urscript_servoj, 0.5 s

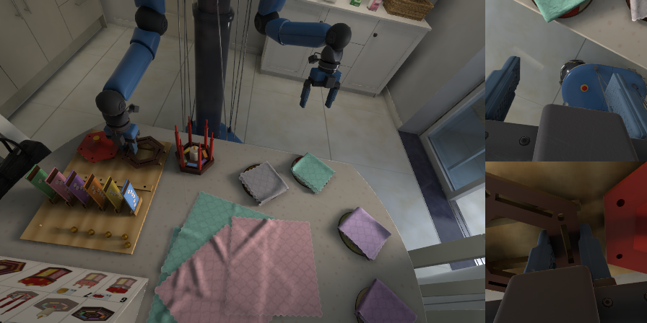R joints 23 -1 77 0 -76 -8, 387 -345 33, 0 0 -100, -26 -97 0, 28. L joints 29 -14 126 7 -99 -27, 365 340 243, 26 0 -97, 0 -100 0, 94. Torso joints 816. Base. Camera 965 -120 768, -55 22 -81, 16 98 15
servoj([0.3984, -0.0119, 1.3449, 0.0005, -1.3317, -0.1376]) # right
rq_move(178) # right
servoj([0.4998, -0.2364, 2.2065, 0.1251, -1.7361, -0.4684]) # left
rq_move(0) # left
set_torso([0.816])
set_base([0.000, 0.000, 0.0000])

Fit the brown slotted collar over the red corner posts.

servoj([0.3932, -0.0913, 1.7615, -0.0028, -1.6255, -0.1329]) # right
rq_move(254) # right
servoj([0.4988, -0.2357, 2.2057, 0.1249, -1.7362, -0.4675]) # left
set_base([0.000, 0.000, -0.0001])
